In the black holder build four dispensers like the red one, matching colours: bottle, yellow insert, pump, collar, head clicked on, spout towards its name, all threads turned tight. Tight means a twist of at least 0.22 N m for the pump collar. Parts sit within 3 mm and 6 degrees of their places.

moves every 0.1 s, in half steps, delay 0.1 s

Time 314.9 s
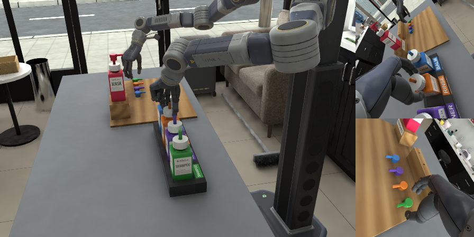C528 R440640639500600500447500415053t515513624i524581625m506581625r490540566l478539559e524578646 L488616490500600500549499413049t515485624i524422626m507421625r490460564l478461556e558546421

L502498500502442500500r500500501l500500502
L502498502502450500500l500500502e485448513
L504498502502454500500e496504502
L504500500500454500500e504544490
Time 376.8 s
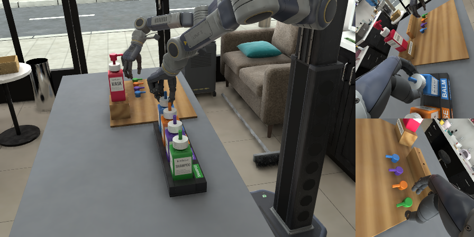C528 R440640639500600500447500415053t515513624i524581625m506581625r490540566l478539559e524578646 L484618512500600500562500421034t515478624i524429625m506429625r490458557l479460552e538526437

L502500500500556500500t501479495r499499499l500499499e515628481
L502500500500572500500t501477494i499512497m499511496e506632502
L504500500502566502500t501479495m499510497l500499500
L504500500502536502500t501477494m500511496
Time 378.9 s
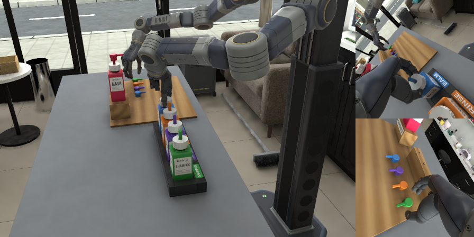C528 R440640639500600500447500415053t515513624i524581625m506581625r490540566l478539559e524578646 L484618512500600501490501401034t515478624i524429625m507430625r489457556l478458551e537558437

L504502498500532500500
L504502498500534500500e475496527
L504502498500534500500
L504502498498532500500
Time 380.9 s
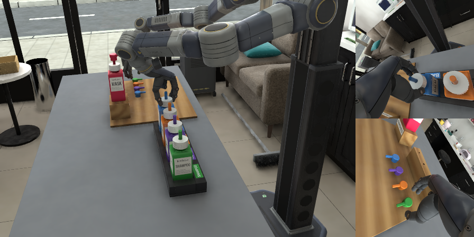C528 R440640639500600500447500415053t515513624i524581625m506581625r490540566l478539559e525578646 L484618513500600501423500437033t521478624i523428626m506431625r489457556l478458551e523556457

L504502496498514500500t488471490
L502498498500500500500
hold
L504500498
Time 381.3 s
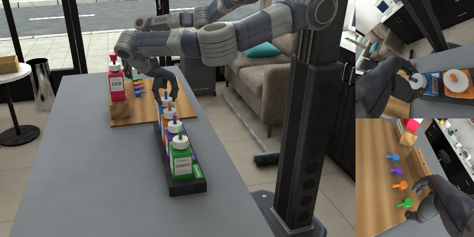C528 R440640639500600500447500415053t515513624i524581625m506581625r490540566l478539559e525578646 L483618513500600501421501438033t519477624i523428626m505431625r489457556l478458551e522556458

Lt488471490m501511496
hold
Rt500503500i500497500m500498500 Lt490475492i500515496m501509497
R504506498t500511500i500489500m500489500 L504498498t496490498i500506499m500504499
R504516498t500512500i500488500m500488500 Lt501500500i500499500m499500500
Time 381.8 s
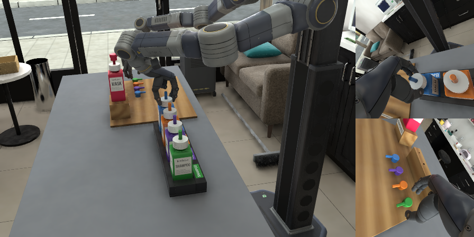C528 R440641639500600500447500415050t515514624i524579625m506580625r490540566l478539559e525578646 L483618513500600501421501438033t517478624i523428626m506431625r489457556l478458551e523556458

R504522496t500511500i500488500m500488500 L504496496t501501500i499498500m500498500
R504522496t500501500i500499500m500499500 L504494498t500502500i500497500m500497500
R504518498t500505499i499497500m500497499r500500498l501500499 L502480498t499503500i500496500m500496500
R502510500t500504500i500497500m500497500r500501500l501500500 L502466498t498509500i500491500m500490500r500500503l501502502
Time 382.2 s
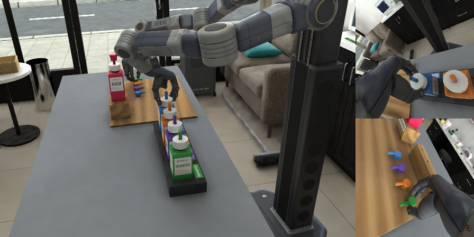C528 R440646639500600500447500415028t515525624i524568625m506569625r490540566l478539559e524580645 L484617513500600501421501439039t519480625i523425626m505429625r489457556l478458551e523556458

R502504500 L504452498500496500500t498507500i500494500m501491500r500501504l500501503
R502500498t499500500i500500499m500501500r500500501l500500501 L506444496500490500500t497505500i501497500r501503504l501502506e505474484
Rt500505498i499499499m500499499r500500498l500500499 L509446486500482500500t498501500r500501505l500500504e511470471
Rt501509497i499497499m500497498r500500497l500500497 L513454475500476500500r500501505l500500502
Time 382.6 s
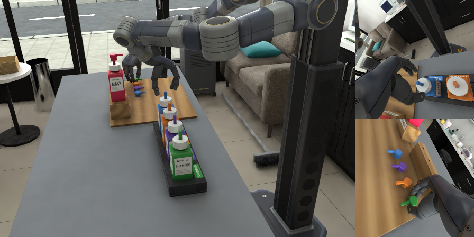C528 R440647639500600500447500415024t515527624i524566625m506567625r490540566l479539559e523580644 L484606512500600501424500435054t516488625i523418626m506419625r490460561l478460556e523552455

Rt501509497i499496499m500496498 L515468471500476500500r500500504l500500502
Ri500495499m500495499r500500497l501500497 L515480473502480500500
Rt501508498r500500497 L511490482502488500500
Rr500500497l501501498 Lr500500501l501500501
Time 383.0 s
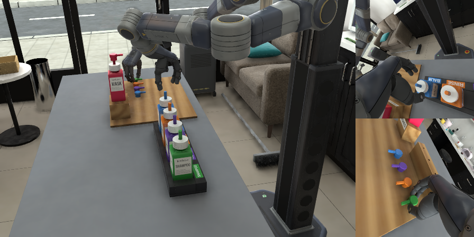C528 R440647639500600500447500415021t515529623i524565625m507566625r490540562l479539556e523580644 L487600506500600501435501424054t516488625i524418626m506419625r490460565l478460558e528549446

Rr500500497l500500498
hold
Rt500509498r500501497l500500498 Ll500501501
hold
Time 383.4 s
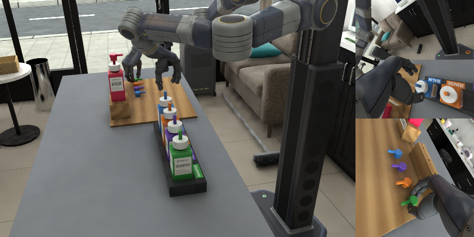C528 R440647639500600500447500415021t516529623i524565625m507566625r491540559l479539553e523580644 L487600507500600501436501423054t516488625i524418626m506419625r490460566l479460559e529549445

hold
Ri499495499r499501499l500501499
L502498498
hold
Rt501509498r500501499l500501499
L504498498
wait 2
R504486498 L506492490
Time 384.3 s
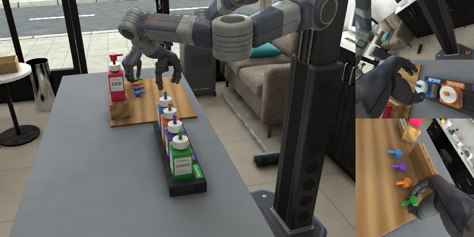C528 R440647639500600500447500415021t515529624i524565625m507566625r490543556l478541551e523580644 L487600506500600501436501423054t516488625i524418626m506419625r490460566l478461560e529549445

R504472496 L513484479500498500500
R509456486 L522478459500496500500
R515446471 L531476443500492500500e538486456
R529448445e537502520 L540472426500482500500e559484441
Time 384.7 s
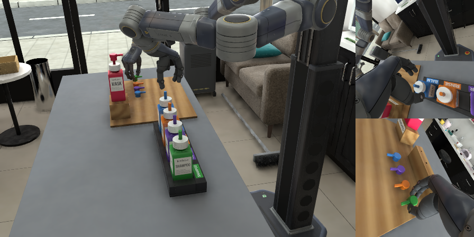C528 R440642638500600500447500415021t515529624i524565625m507566625r490543556l478541551e526580646 L489597502500600501437501423054t516488625i524418626m506419625r490460566l478461560e532548441

R540458420e545510516 L544470414500472500500e575488433
R544466408e542516510 L544470416500466500500e581492438
R542468406e534516504 L540472424500464500500e581492448
R542468406e524514501 L535476432500464498500e576494458
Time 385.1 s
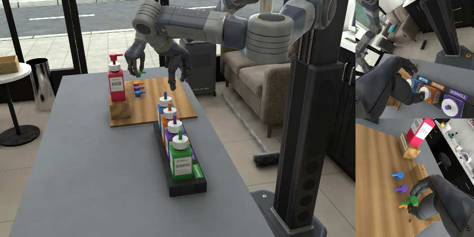C528 R448632623500600500447500415021t515529624i524565625m507566625r490543556l478541551e535582650 L497591485499600501453500412054t516488625i524418626m506419625r490460566l478461560e548545427

R540468406e518510499 L533478437500464498500e574494465
R538468406e508508498 L531480441500464500500e573494471
R538468406e500506496 L529480443500464500500e571492477
R540468406e494504496 L529480443500464500500e569492481
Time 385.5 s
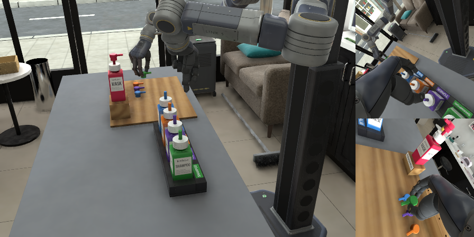C528 R456626602499600500447500415021t515529624i524565625m507566625r490543556l478541551e540584650 L504586471499600501478501402054t516488625i524418626m506419625r490460566l478461560e566544418

R538468406e486502493 L529480445500464500500e569492485
R536468406498500500500e476500491 L529482447500464500500e567492489
R534468406e469500487 L529482447498464498500
R534468406e459498484 L529482445498464498500
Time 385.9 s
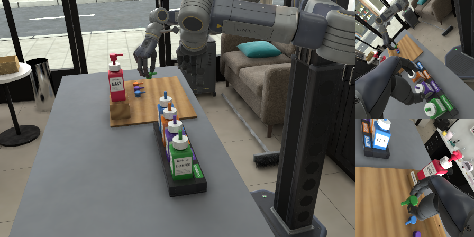C528 R464619582500600500447500415021t515529624i524565625m507566625r490543556l478541551e537585649 L510582459499600501506501400054t516488625i524418626m506419625r490460566l478461560e582542415

R534468406e451496480 L529480445500464500500
R532468405e445494473 L529480445500464500500
R532468405498500502500e440492465 L531478443500464500500
R532470405 L533478439500464500500
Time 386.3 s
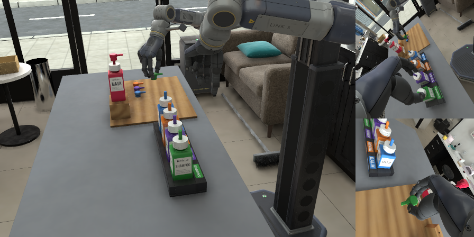C528 R471612561500600500447500415021t515529624i524565625m507566625r490543556l478541551e527584644 L516578446500600500533500406054t516488625i524418626m506419625r490460566l478461560e596540415

R530470405 L535476436500464500500
R528468405 L538474426498464500500e557484515
R528468405 L540472420498466500500e547484514
R528468405 L540472426500474500500e533488512
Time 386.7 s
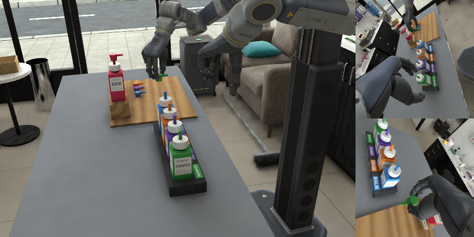C528 R477605540499600499447499415021t515529624i524565625m507566625r490543556l478541551e512581633 L523573431500600500558500418054t516488625i524418626m506419625r490460566l478461560e610538418

R526470405 L535476436500482500500e524490509
R527478403m499495498 L529480447500488500500e510490504
R527484401 L522484461e504492502
R525492401 L515490475498498500500
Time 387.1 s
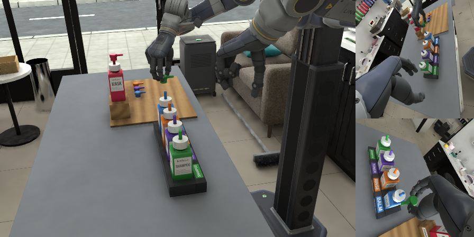C528 R483600518499600499447499415021t515529624i524565625m506566625r490543556l478541551e498576615 L530568417499600500570501428054t516488625i524418626m506419625r490460566l478461560e616536420

R523496401498500502500e473480403 L509492486
R525498401e481480403 L506496494
R525498401e491480401
R523500401e499480402 L502498504
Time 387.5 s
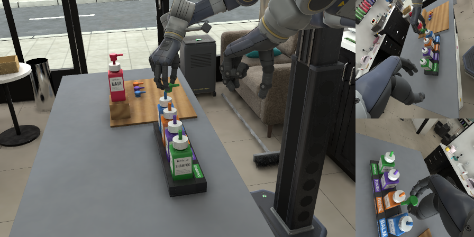C528 R488598495499600499447498415021t515529624i524565625m506565625r490543556l478541551e491571593 L533567412499600500570500429054t516488625i524418626m506419625r490460566l478461560e616535420

R519500399e507482402
R519502399e515482403
R519502403e520480407
R516504413e524482419
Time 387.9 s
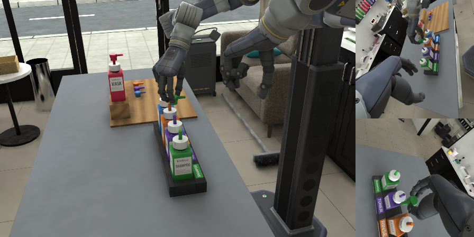C528 R492599473499600499447499415021t515529624i524565625m506565625r490543556l478541551e493567571 L533567412500600500570500429054t516488625i524418626m506419625r490460566l478461560e617535420

R511506426e525486431
R509508442e523488447
R506508458e520494459
R503506474
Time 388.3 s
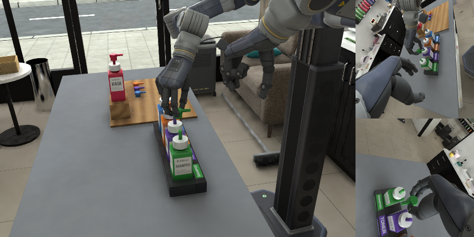C528 R495601455499600499447499415021t515529624i524565625m506565625r490543556l478541551e498563556 L533567412500600500570500429054t516488625i524418626m506419625r490460566l478461560e617535420

R503504486
R502500494
hold
hold
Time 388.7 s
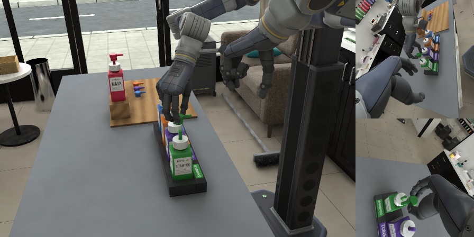C528 R495602451498600499447498415021t515529624i524565625m506565625r490543556l478541551e500563552 L533567412500600500570500429054t516488625i524418626m506419625r490460566l478461560e616535420

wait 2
R502500504
R500500506 L500498506
L500498508
hold
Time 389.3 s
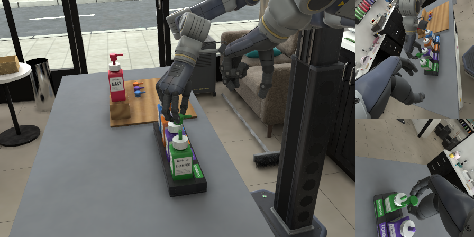C528 R495602451498600499447498415021t515529624i524565625m506565625r490543556l478541551e500563552 L532567412500600500570500429054t516488625i524418626m506419625r490460566l478461560e616535420

R502498504
hold
Rt501510498i499495499m501495498
R504500496t501516496i498492498m500492497
R507502488498498498500t501517495i498491498
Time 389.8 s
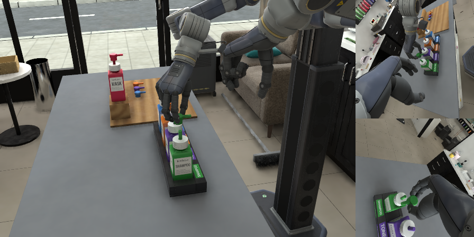C528 R495602451498600499447498415021t515529624i524565625m506565625r490543556l478541551e500563552 L532567413499600500570500429054t516488625i524418626m506419625r490460566l478461560e616535420

R509506482t501518494i499490497m500490496
R509510482498498498500
R504510490
R502508498
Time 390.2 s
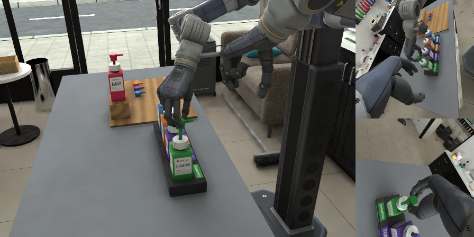C528 R497604447500600498448498414020t515529624i524564625m507565625r490543556l478541551e502563549 L532567413499600500570500429054t516488625i524418626m506419625r490460566l478461560e616535420

R502506502
R502508502
R502510502
R502512504
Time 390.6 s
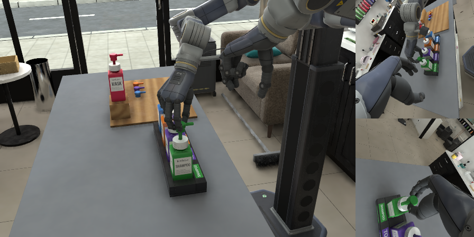C528 R497606446500600497448498414020t515529624i524564625m507565624r490543556l478541551e502564549 L532567413500600500570500429054t516488625i524418626m506419625r490460566l478461560e616535420

R502514504 L502498502
R502516504
R502518504
hold
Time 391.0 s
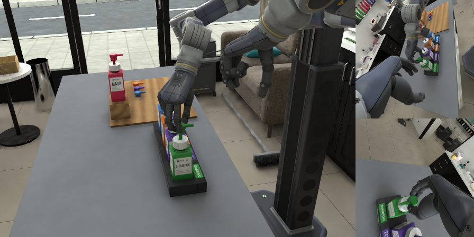C528 R497607446500600497448497414020t515529624i524564625m507565624r490543556l478541551e503565549 L532566413499600500570500429054t516488625i524418626m506419625r490460566l478461560e616535420

R502508506
R502500506
R500500504
R502500504t502519495m499492498
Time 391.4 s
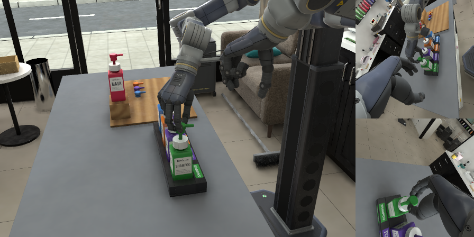C528 R497606446500600497448497414020t515529624i524564625m507565624r490543556l478541551e503565549 L532567413500600500570500429054t516488625i524418626m506419625r490460566l478461560e616535420

hold
hold
R502500504t502516495i498492498m500492497
Rt501507498i499497499m500497499
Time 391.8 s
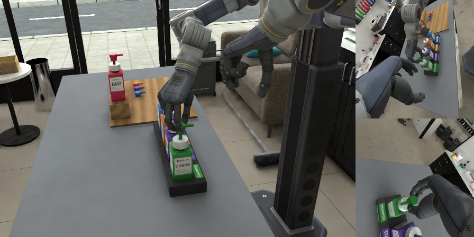C528 R497606446500600497448498414020t515529624i524564625m506565625r490543556l478541551e503565549 L532566413499600500570500429054t516488625i524418626m506419625r490460566l478461560e616535420

R500498502t500499500i501500500m500501500
R502494502t500498500i501502500m500502500
R502482504502500500500t500497500i500503500m500503500
R504468504504500500500t500497500i500504500m500504500e498474490
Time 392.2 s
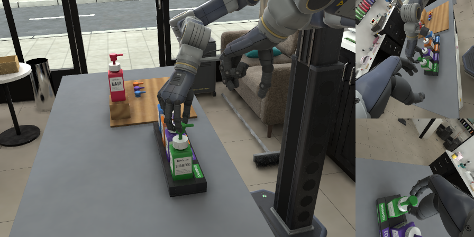C528 R497606446500600498448498414025t515527624i524566625m506567625r490543556l478541551e503565549 L532567413500600500570500429054t516488625i524418626m506419625r490460566l478461560e616535420

R509472514504500500500t500493500i500507500m500506500r500500503l500499503
R515484525i500506500m500505500r500499504
R517494529r500497504l501498506
R515498527r500498505l500499503
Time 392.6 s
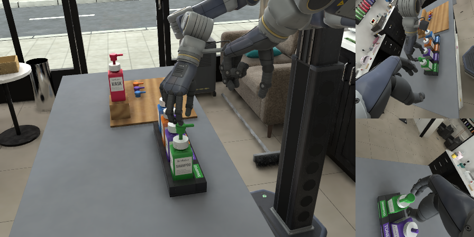C528 R499601450500600500448500414037t515520624i524573625m506573625r490542559l478540553e501562550 L532567413499600500570500429054t516488625i524418626m506419625r490460566l478461560e617535420

R507504516m500501500r500499505l500500502
R504508506r500501503l500500502
R502514502r500500502
R502520504r500500502
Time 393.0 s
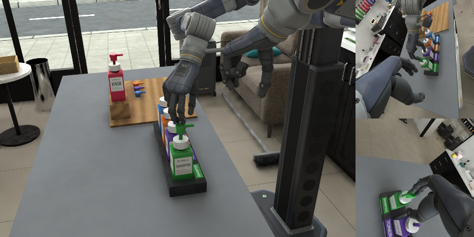C528 R500602452500600500448500414039t515519624i524574625m506574625r490540564l478539557e500564552 L532567413500600500570500429054t516488625i524418626m506419625r490460566l478461560e616535420

R504526506m500501501l501500502
R504536508i500502501
R500542508m500504502
R500550510i500505501m500505503
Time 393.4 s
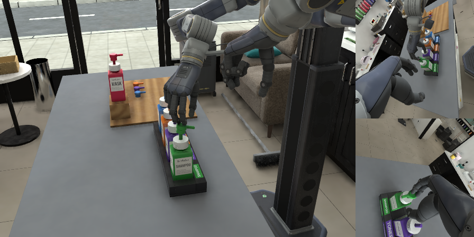C528 R500604452499600497449496414036t515519624i524571624m506571623r490540566l479539559e500565553 L533566413499600499570500429054t516488625i524418626m506419625r490460566l478461560e616535420

R500550510m500506503
R500550510i500506502m501507504
Ri500507503m501508504
Ri500508503m501509504
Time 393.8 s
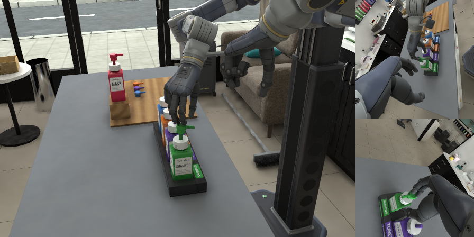C528 R500604452497600495449494414036t515519624i523571624m506570623r490540566l479539559e500567554 L533566413499600499570500429054t516488625i524418626m506419625r490460566l478461560e616535420

Rm501510505
Ri501509502
R498552508i501509502m502510504
R500550508i501507502m502509503
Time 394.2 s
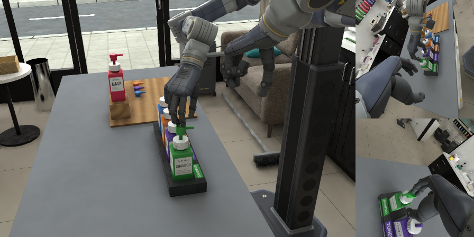C528 R500604452497600495449494414039t515519624i523574625m506573625r490540566l479539559e500567554 L533566413499600499570500429054t516488625i524418626m506419625r490460566l478461560e616535420

R502552508
R502554508512500495500
hold
hold
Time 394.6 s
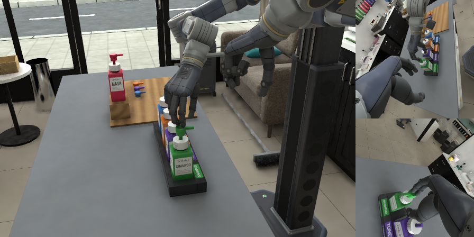C528 R500605453497600494449493414041t515519624i524576626m506575625r490540566l479539559e500567554 L533566414499600499570500429054t516488625i524418626m506419625r490460566l478461560e616535420

R500524506t500496500i501509500m501511503
R500500508i501510500m501512503e498480490
R498486506
R497476512i500501500
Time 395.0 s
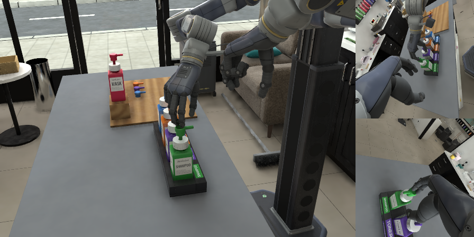C528 R500604453498600498449498414051t515516624i525584626m507582627r490540566l479539559e500566554 L532567413500600500570500429054t516488625i524418626m506419625r490460566l478461560e616535420

R498470534i499495499m500501500 L504496506500500500500
R495472560i499494499m499494498
R488486586m499492497
R481498601i500498500m499494498e472518587
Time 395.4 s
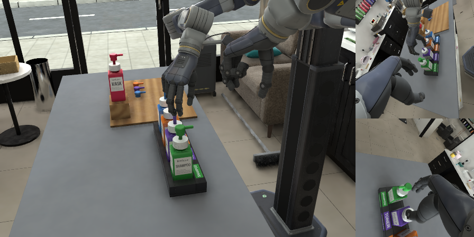C528 R499598462499600500449499414051t515515624i524580625m507583627r490540566l479539559e497564559 L533566413500600500570500429054t516488625i524418626m506419625r490460566l478461560e616535420

R477504607e476518595
R477504607e485524597
R479506607e493524598
R477504607e501520600
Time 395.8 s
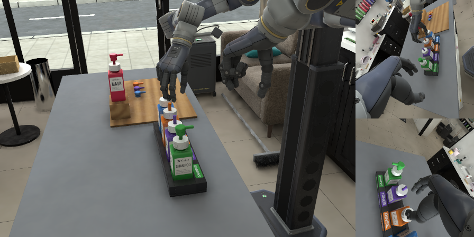C528 R494599485500600499448499414048t515515624i524579625m506579625r490540566l479539559e492569579 L532567413500600500570500429054t516488625i524418626m506419625r490460566l478461560e616535420

R475504609e509520601
R473504609e517520601
R471504607e525518599
R471506605500502500500e536516596
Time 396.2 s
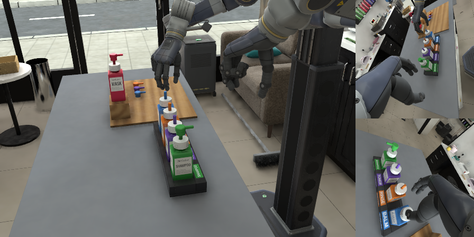C528 R488600508500600499449499414048t515515624i524578625m506579625r490540566l479539559e494574602 L532567413500600500570500429054t516488625i524418626m506419625r490460566l478461560e616535420

R471514603e546520592
R471522601e554522589
R469530599
R467536599
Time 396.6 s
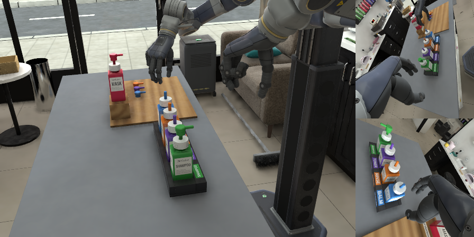C528 R481604530499600499448499415048t515515624i524578625m506579625r490540566l479539559e504579623 L532567413500600500570500429054t516488625i524418626m506419625r490460566l478461560e616535420

R467538599
R467540597502502500500e567512557
R465538596
R463538596
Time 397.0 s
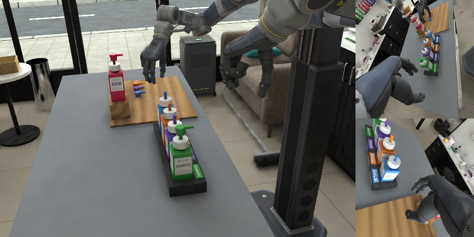C528 R474612551499600500447500415048t515515624i524578625m506579625r490540566l479539559e519584638 L532566413500600500570500429054t516488625i524418626m506419625r490460566l478461560e616535420

R464538594
R464538594
R462538594e537500520
R460538594e527496515
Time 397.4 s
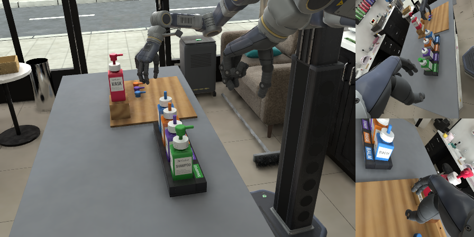C528 R465621571500600500447500415048t515515624i524578625m506579625r490540566l479539559e532586645 L532567413500600500570500429054t516488625i524418626m506419625r490460566l478461560e616535420

R460538592e518498509
R460538592500500500500e510500504
R458538592e502498502
R458538590e494496500
